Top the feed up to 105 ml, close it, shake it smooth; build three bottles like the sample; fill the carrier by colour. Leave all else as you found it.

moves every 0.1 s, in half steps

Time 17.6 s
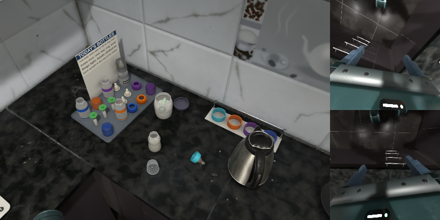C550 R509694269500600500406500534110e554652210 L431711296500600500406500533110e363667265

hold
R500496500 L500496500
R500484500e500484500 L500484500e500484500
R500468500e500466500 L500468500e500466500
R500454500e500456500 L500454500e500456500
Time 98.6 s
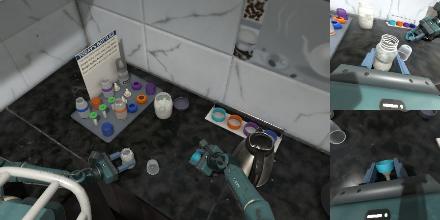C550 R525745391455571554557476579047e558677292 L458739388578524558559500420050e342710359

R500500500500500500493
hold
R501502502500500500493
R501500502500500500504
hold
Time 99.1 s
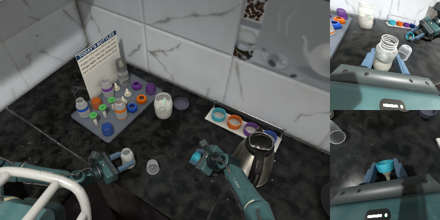C550 R525744391455571554557476579046e558677292 L458739388578524558559500420050e342710359

hold
hold
hold
R498478501498502501500
R496454501497506505500
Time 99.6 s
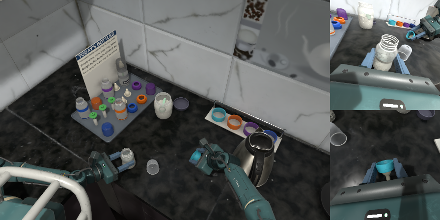C550 R525741391455571555558476578046e558676292 L458739388578524558559500420050e342710359

R480444500489520519500e498454494
R463448499482534532500
R446460499479542542500
R438472498476546547500
R439478497474546548500
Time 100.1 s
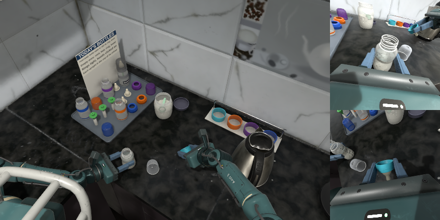C550 R512730391451565558583513554046e557665292 L458739388578524558559500420050e342710359

R443478499473544549500
R446480499473544549500
R449482500471544551500
R450482498471542551500
R452482500472540552500
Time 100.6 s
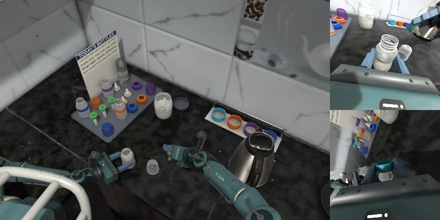C550 R498724390447557563578561510046e554659294 L458739388578524558559500420050e342710359

R453482499471540554500
R455482498470538552500
R453482499470536552500
R454482500469536555500
R456484499469534555500
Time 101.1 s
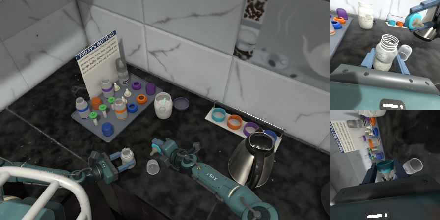C550 R486720389444548567535588467046e552659296 L458739388578524558559500420050e342710359

R455484498469532555500
R453482499468532556500
R453482499468530556500
R452482497468528556500
R450482498466528557500
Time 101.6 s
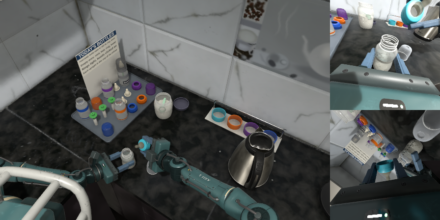C550 R473715389440539570477576439046e553666298 L458739388578524558559500420050e342710359

R449480500466526557500
R448482498466524557500
R442490497466524557500
R439500497465522558500
R448524498466520557500
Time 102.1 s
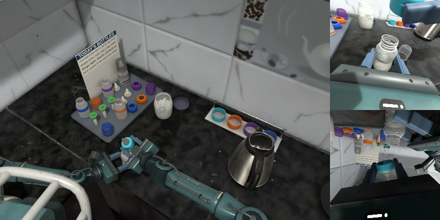C550 R458712388438530572433528431046e551684302 L458739388578525558559500420050e342710359

R463546499470518552500
R479554499479512537500
R493546501489506521500
R497528500495502509500
hold
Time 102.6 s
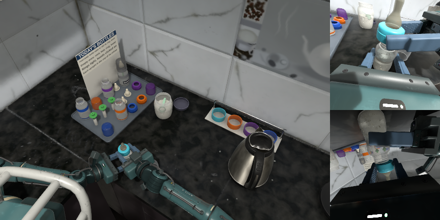C550 R454723388437525573424500435046e547706301 L458739388578525558559500420050e342710359

R500502500
hold
hold
hold
R506502501500502500500
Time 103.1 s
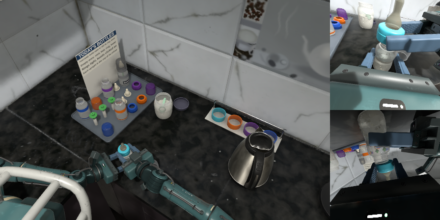C550 R454723388437525573424500435046e547706301 L458739388578525558559500420050e342710359

R510506500
R507508499
R503510500
hold
R501510502
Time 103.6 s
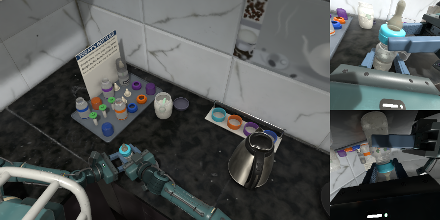C550 R455724387437524574424501435046e548708299 L458739388578525558559500420050e342710359

hold
hold
R501496502
R501486502
R501484502
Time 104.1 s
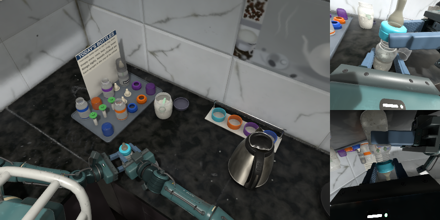C550 R455722388437525574424500435046e548706300 L458739388578524558559500420050e342710359

hold
hold
hold
hold
R501508502
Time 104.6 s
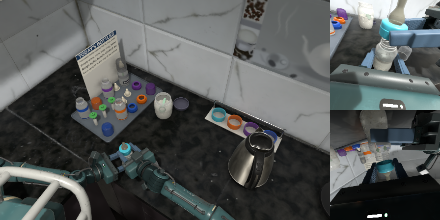C550 R455722388437525574424500435046e548705300 L458739388578525558559500420050e342710359

R503514500
R501516502
R501514502
R500510500
hold
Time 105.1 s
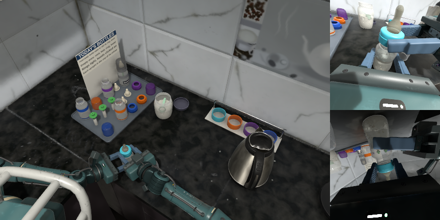C550 R455725388437525574424500435046e548708299 L458739388578525558559500420050e342710359

hold
hold
hold
R501504502
R501510502
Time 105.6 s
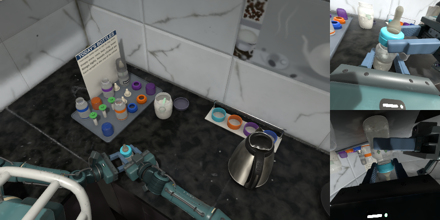C550 R456725388437525574424500435046e548708299 L458739388578525558559500420050e342710359

R500512500
R498510501498500501522
R498506501
R500502500500498500500
hold
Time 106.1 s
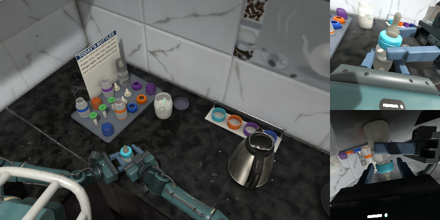C550 R455727388437525574424500435067e547709299 L458739388578525558559500419050e342710359

hold
R500502500
hold
hold
hold
